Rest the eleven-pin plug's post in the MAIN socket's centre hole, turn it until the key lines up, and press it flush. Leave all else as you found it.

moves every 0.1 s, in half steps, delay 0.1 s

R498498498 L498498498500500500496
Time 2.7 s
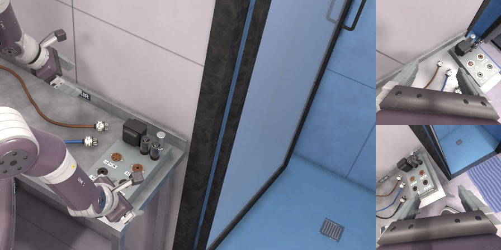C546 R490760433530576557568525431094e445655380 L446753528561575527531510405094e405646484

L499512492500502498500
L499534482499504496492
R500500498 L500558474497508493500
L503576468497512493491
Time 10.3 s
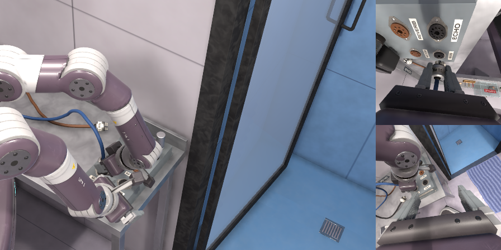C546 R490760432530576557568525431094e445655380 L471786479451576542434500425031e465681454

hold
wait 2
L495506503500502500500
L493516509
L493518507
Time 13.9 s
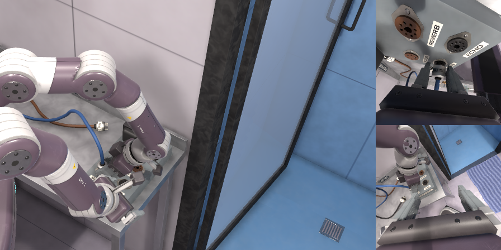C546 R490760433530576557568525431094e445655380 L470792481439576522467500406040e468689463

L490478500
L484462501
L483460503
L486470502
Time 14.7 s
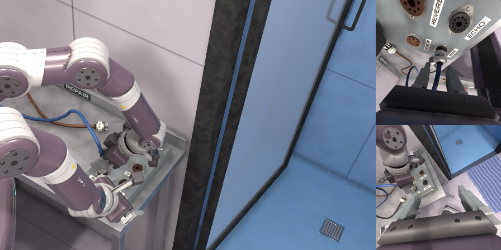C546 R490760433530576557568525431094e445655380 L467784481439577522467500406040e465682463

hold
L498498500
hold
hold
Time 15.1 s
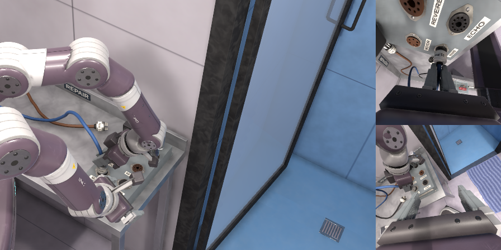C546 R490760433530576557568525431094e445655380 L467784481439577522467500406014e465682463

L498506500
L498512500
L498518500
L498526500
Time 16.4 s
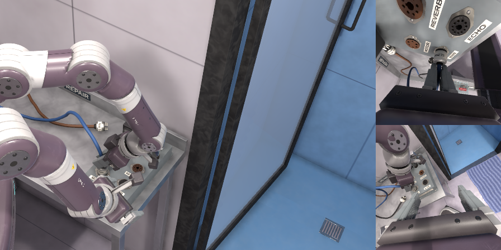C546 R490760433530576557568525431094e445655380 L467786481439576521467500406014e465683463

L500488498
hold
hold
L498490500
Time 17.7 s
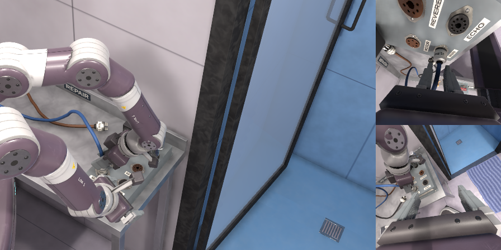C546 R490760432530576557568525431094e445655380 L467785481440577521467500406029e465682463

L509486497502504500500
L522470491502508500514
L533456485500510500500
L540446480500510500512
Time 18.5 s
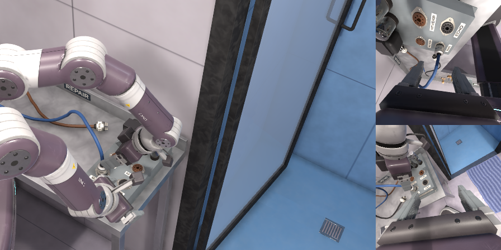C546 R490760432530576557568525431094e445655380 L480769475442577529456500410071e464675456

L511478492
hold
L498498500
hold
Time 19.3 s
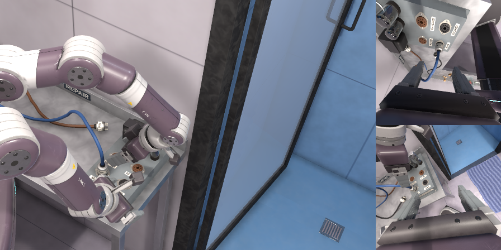C546 R490760432530576557568525431094e445655380 L482766474443577530454500411071e464674455

hold
hold
hold
hold
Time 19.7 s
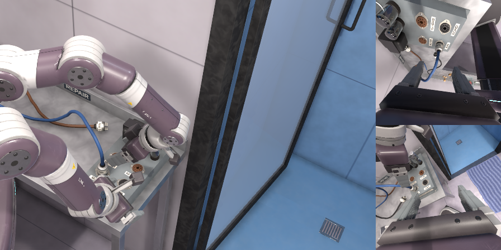C546 R490760432530576557568525431094e445655380 L482766474443576530454500411071e464674455

done
